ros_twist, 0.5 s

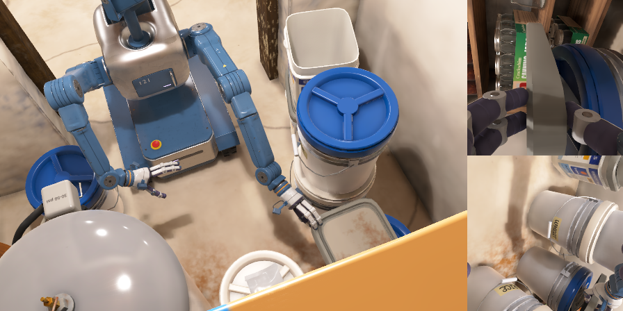R 518 -70 463, 9 79 -60, -26 60 76, 126, tips 0 -75 146, 12 74 147, -12 74 147. L 867 351 474, 90 35 -27, -23 -14 -96, 25, tips 0 21 145, 12 -21 146, -12 -21 146. Camera 1345 49 2024, -47 8 -88, 33 94 -9

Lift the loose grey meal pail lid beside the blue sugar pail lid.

right_twist: {linear: {x: 0.000, y: 0.000, z: 0.000}, angular: {x: 0.00, y: 0.00, z: 0.00}}
right_gripper: {position: 0.126}
right_thumb: {thumb_x: 0.000, thumb_y: 0.000, thumb_z: 0.000}
right_index: {index_x: 0.000, index_y: 0.000, index_z: 0.000}
right_middle: {middle_x: 0.000, middle_y: 0.000, middle_z: 0.000}
left_twist: {linear: {x: 0.004, y: 0.004, z: -0.035}, angular: {x: -0.06, y: 0.11, z: 0.00}}
left_gripper: {position: 0.010}
left_thumb: {thumb_x: 0.000, thumb_y: 0.000, thumb_z: 0.000}
left_index: {index_x: 0.000, index_y: 0.000, index_z: 0.000}
left_middle: {middle_x: 0.000, middle_y: 0.000, middle_z: 0.000}
